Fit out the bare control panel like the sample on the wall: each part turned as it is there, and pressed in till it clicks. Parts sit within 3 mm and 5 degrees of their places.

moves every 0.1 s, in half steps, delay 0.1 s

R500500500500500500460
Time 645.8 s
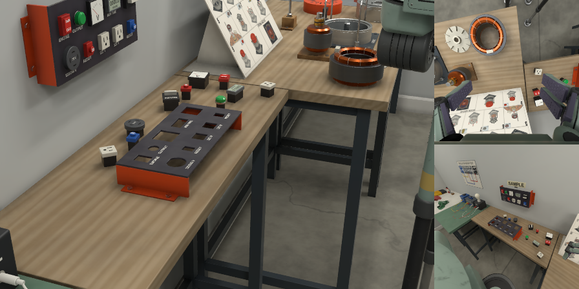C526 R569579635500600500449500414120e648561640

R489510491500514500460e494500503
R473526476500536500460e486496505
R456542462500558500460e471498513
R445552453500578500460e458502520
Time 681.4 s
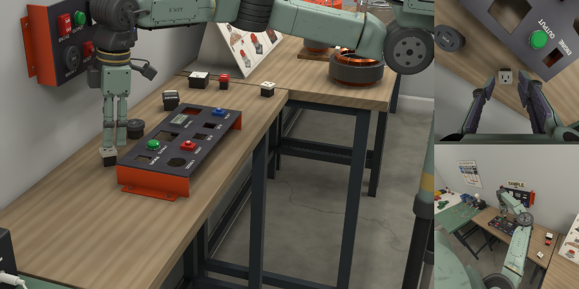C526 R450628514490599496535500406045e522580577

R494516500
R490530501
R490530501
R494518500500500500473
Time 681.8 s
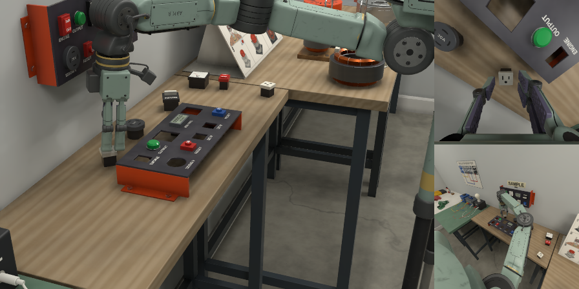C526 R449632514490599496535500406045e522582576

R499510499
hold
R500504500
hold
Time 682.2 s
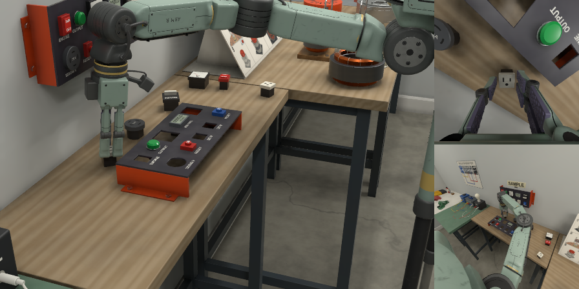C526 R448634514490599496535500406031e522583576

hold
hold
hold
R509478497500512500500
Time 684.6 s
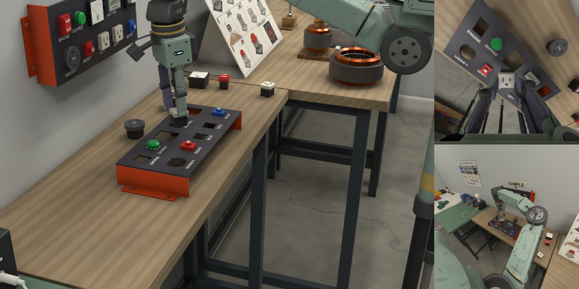C526 R486616521509600502477500597030e532563595

R542520507499584499500e507522546
R528522504499564499500e506516533
R514522503501540499500
R504514502501520499500
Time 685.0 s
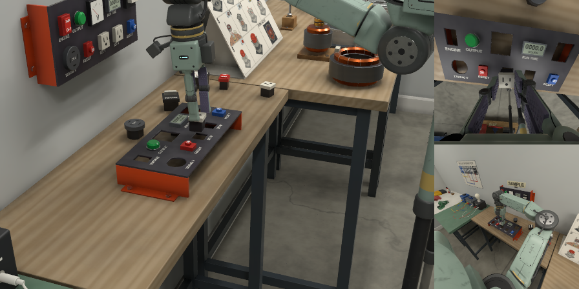C526 R494620523510599497530500595030e534566602

hold
R500502500
hold
R500500500
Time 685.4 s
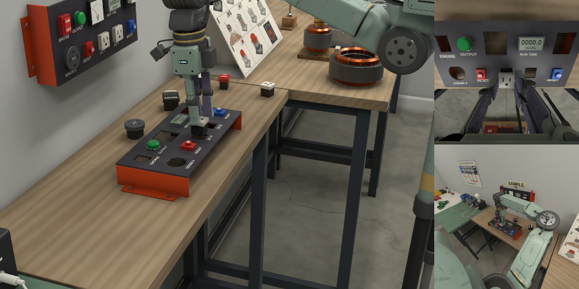C526 R494621523510599497535500594030e534566602

hold
R500502500
R500506500
R500510500
R500510500
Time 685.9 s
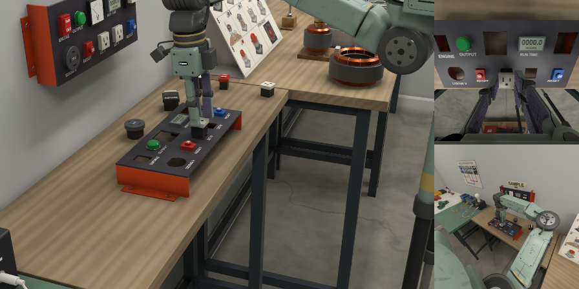C526 R494622523510599497535500594030e534567602

R500510500
R500510500
R500510500
R500510500
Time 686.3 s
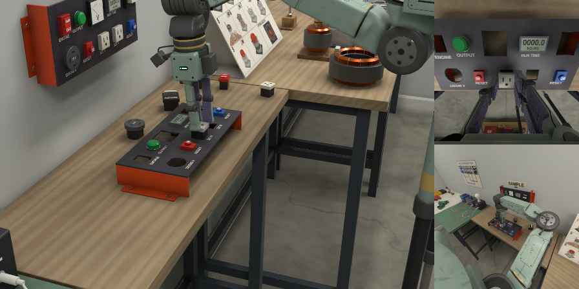C526 R494625523510599497535500594030e533568603

R500510500
R500512500
R500512500
R500510500
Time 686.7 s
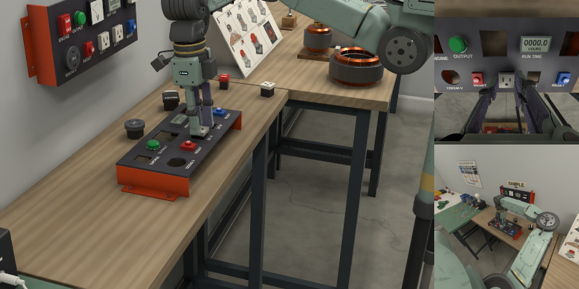C526 R494627523510599497535500594030e533569603

R500510500
R500512500
R500512500
R500516500
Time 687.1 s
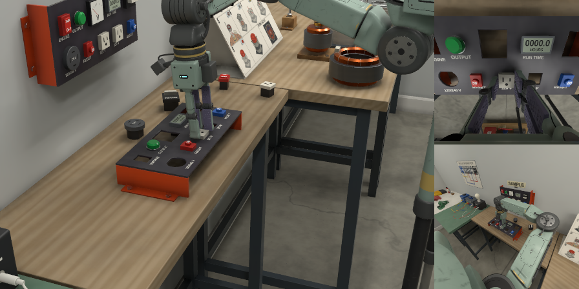C526 R494628523510599496535500594030e533569603

R500520500
R500524500
R500528500
R500532500
R500536500
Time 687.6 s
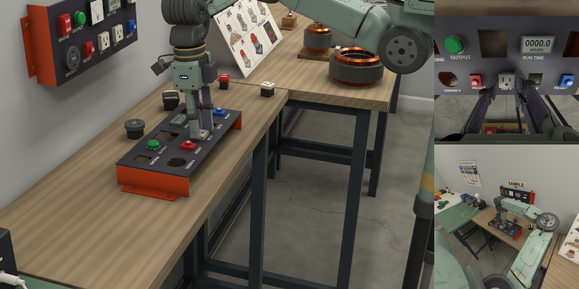C526 R494629523510599496535500594030e533570603

R497504500
R499504499
hold
hold
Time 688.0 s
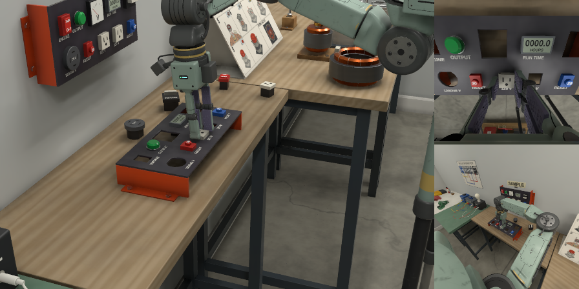C526 R494629523510599497535500594030e533569603

hold
hold
R500500500
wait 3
R500500500500500500510
R500500500500500500509
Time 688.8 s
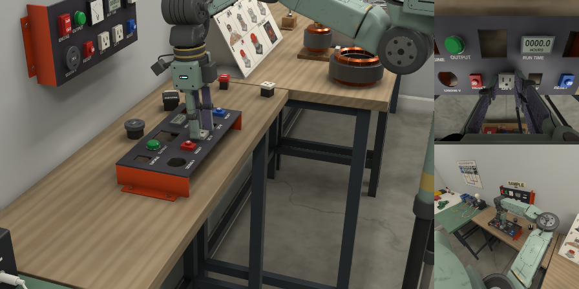C526 R494629523510599496535500594030e533569603

hold
hold
hold
R501480504
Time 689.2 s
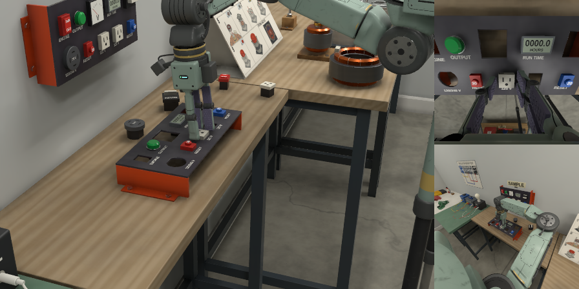C526 R494629523510599497535500594039e533569603

R507454510500502500506
R523442539500504503500e521494538
R538448576500506503500e540504575
R549464605501508501500e560498594
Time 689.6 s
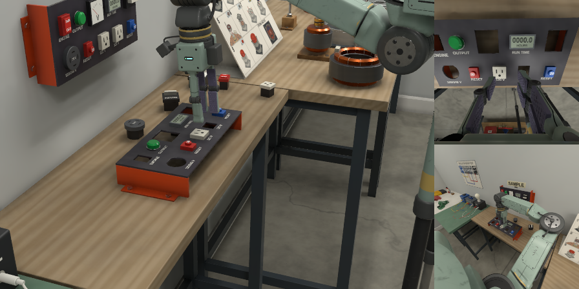C526 R498618531508600496538500593045e538567612

R555480612501508501500e576494599
R558492612503508503500e584498596
R558498615503510503500e592506592
R558500615501510501500
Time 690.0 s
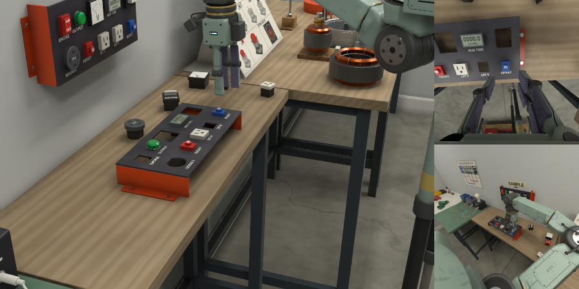C526 R511615556505600497544501590045e557567633

R557502614503508500500
R557502617504510502500e618504568
R557502614504510502500e621506557
R558508615504508502500
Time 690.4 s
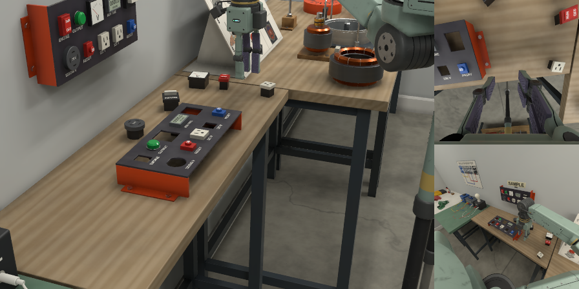C526 R523615580502600498550501586045e582569648

R558516615501508501500
R552530602501508501500
R545546589503508500500e601532521
R532550561e572520510
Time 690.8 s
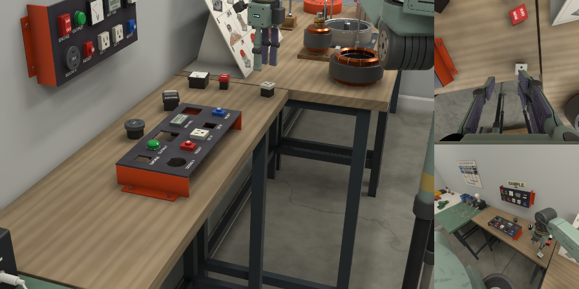C526 R535622603500600499556501583045e607577655

R516546532503502500500e538518506
R505534512
hold
hold
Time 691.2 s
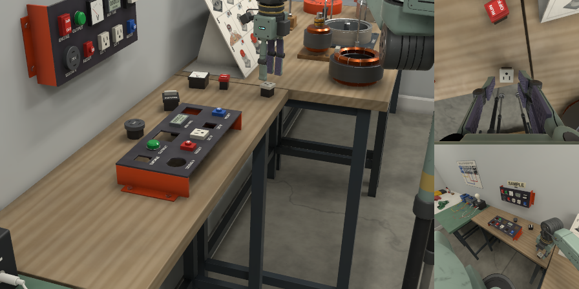C526 R537629607500600500556500583045e612580656

hold
R500516500
R500530500
R500528500
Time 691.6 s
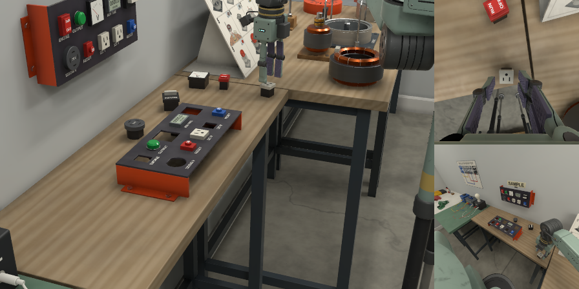C526 R537632607500600500556500583045e612581656

R499518501500500500473
R500512500
hold
R500502500
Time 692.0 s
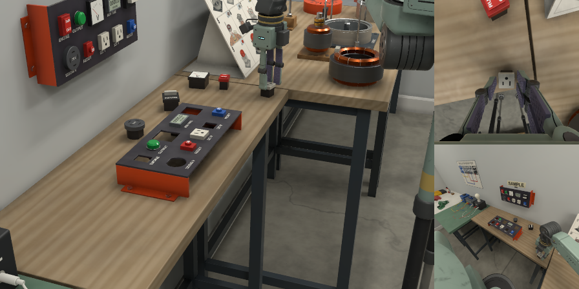C526 R537635607500600500556500583032e612583656

hold
hold
hold
hold
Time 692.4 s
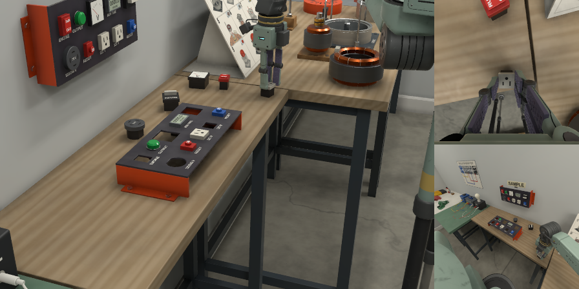C526 R537635607500600500556500583030e612583656

R499474499500490500500
R497444494500474500500
R488426476500444500500e473462492
R478424455500418500500e450452487
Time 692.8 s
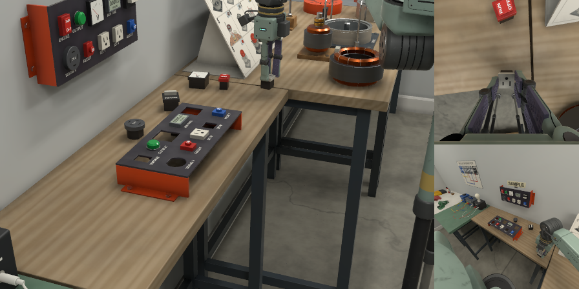C526 R536624605500600500537500593030e609578655

R468440439500408500500e425470487
R463462431500406500500e413486486
R460478428500406500500e417478479
R462488426500406500500e416488477
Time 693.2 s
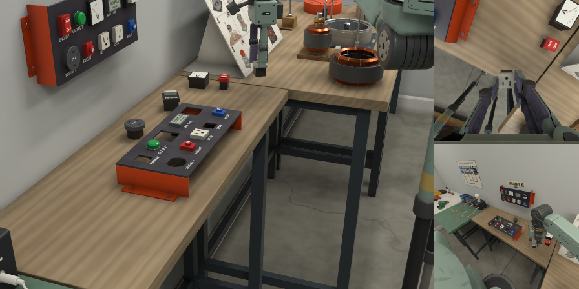C526 R528615591500600500468500595030e592572652

R463494428500404500500e410508477
R463500431499406501500e415512473
R464500432500408500500e429492468
R466500434500408500500e428496463
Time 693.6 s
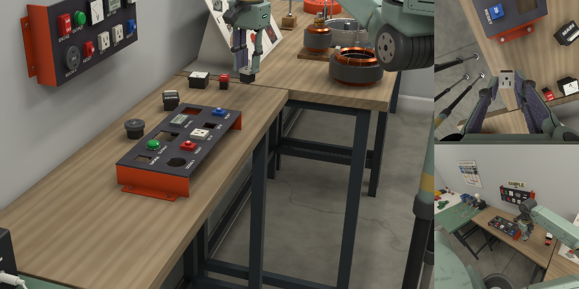C526 R520614575500600500413500550030e573572645

R466500431500406500500e422510460
R464500429499404501500e429502456
R463500431499406501500e439490453
R463500428500406500500
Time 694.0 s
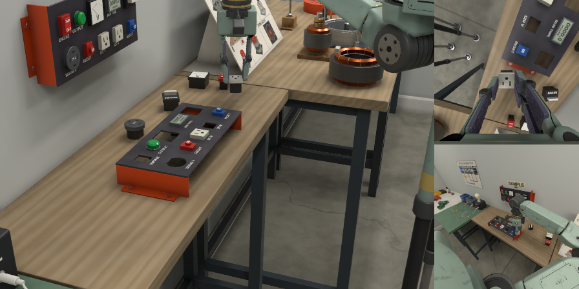C526 R512614560500600500402500481030e558571636

R459504424500406500500
R459510424499406501500e436506437
R462514424499412501500e448494439
R464520429499422501500e452504443
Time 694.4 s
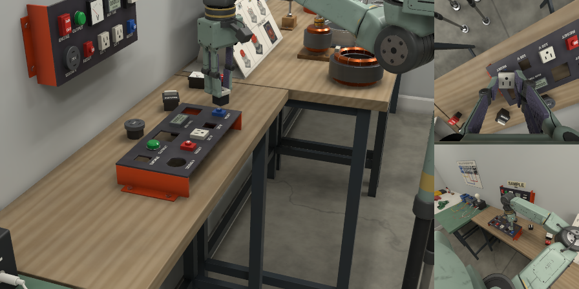C526 R503616543501600500437501422030e543573622

R473528451499442501500e463520460
R485532475499464501500
R495520491499482501500
hold
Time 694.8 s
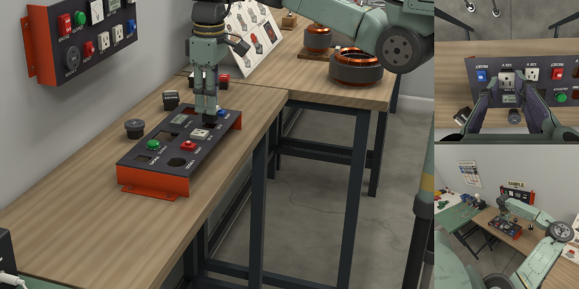C526 R499622536500600500464500407030e538577616

hold
hold
R500502500
R500506500
R500510500
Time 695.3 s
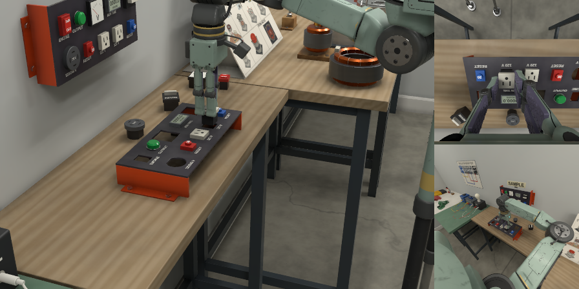C526 R499622536500600500464500407030e538577616

R499510501
R500510500
R500510500
R500510500
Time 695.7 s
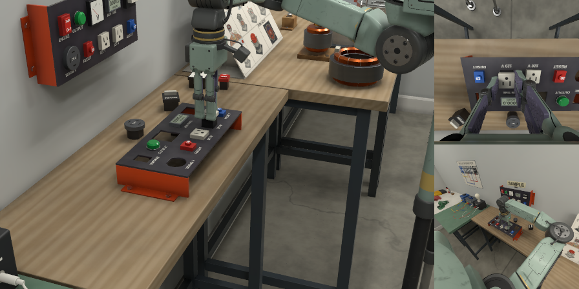C526 R499624536500600500464500407030e537578617

R500512500
R500512500
R500510500
R500510500
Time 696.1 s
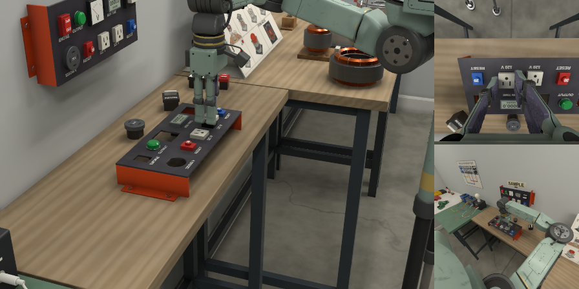C526 R499627536500600500464500407030e537579617

R500510500
R500510500
R500510500
R501510501
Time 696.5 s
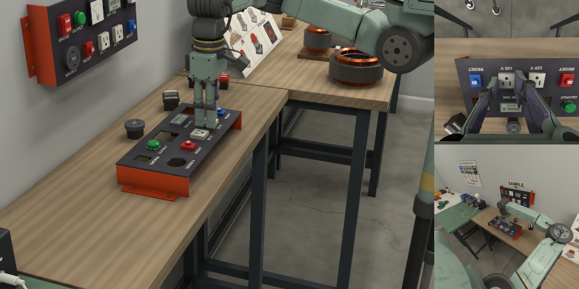C526 R499629536500600500464500407030e537580617

R500514500
R500518500
R500522500
R500528500
R500532500
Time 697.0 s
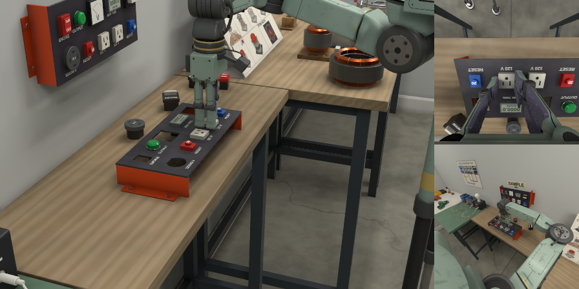C526 R499629536499600500464499407030e537580617

R500536500501500499500
R497502500500500500500
R500502500
R500502500500500500500
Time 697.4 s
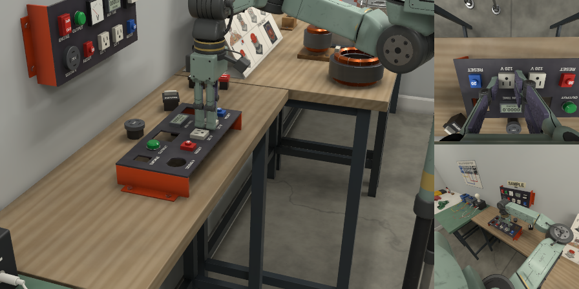C526 R499629536499600500464499407030e537580617

hold
hold
hold
R500502500501500499510
R500502500501500499509
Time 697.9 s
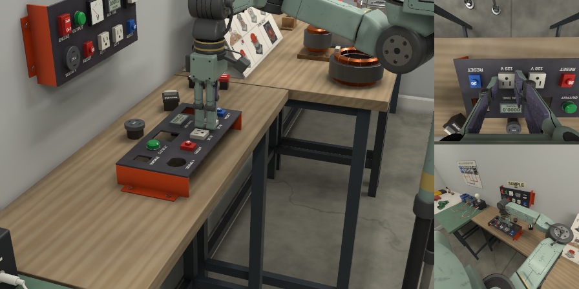C526 R499629536499600500464500407030e537580617

hold
hold
R501494501
R501470504
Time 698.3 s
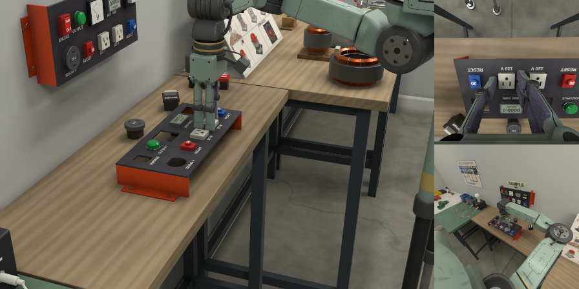C526 R499629536500600500464500407039e537580617

R502446517500498500510
R506450560500496500500
R512472604500494500500e565484576
R514490626500492500500e585478585
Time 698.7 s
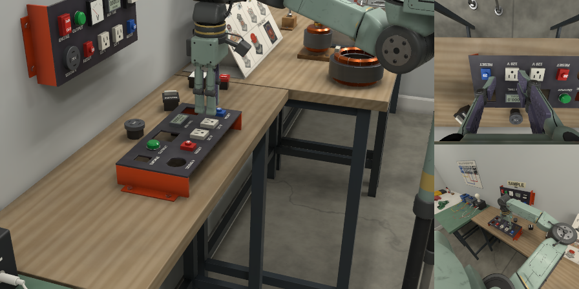C526 R500620545500600500466500406049e545576626

R514496629500492500500
R515498628501492499500
R514500629501492499500e591494563
R514500629501492499500e593488553
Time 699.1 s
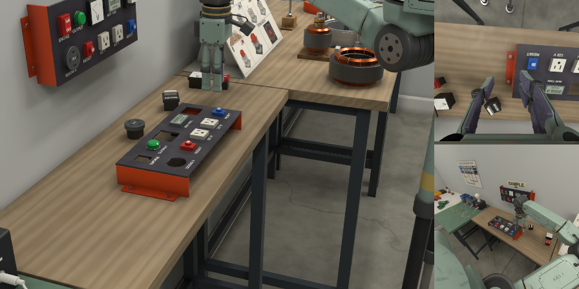C526 R504619574499600500472500404049e565575642

R515500628501492499500e585508547
R513504625500490500500e578508537
R512508628500492500500e584490528
R514518621501492499500e574498524
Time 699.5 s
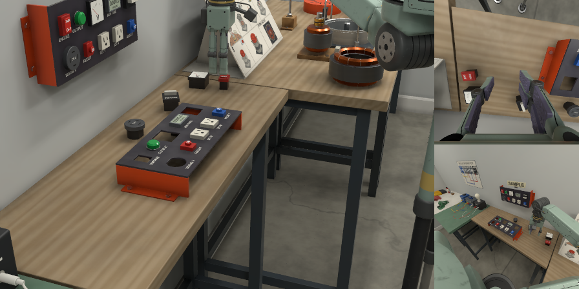C526 R507620602500600499479499402049e584575651

R513528605503494500500
R506538568503496500500
R502540534
R500524508
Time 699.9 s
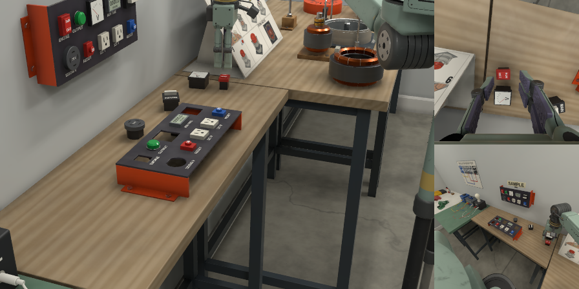C526 R509626621500600500483500402049e592580654

R501508501500500500500
hold
hold
R497516497
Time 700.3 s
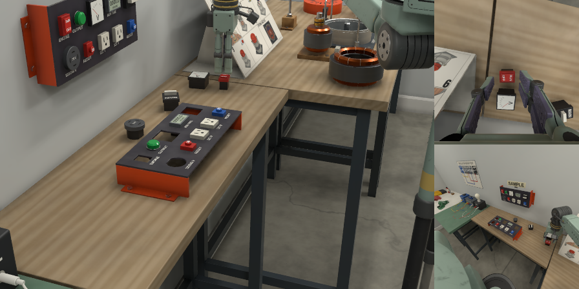C526 R509628621500600500483500402049e593580654

R497532497
R497530500500498500500
R500518500500498500473
R500510500
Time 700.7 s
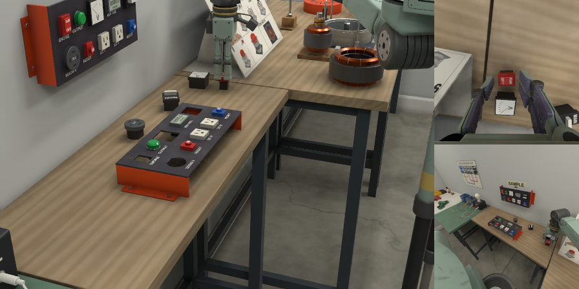C526 R509634621500600500483500401049e592583655

R500506500
hold
hold
hold
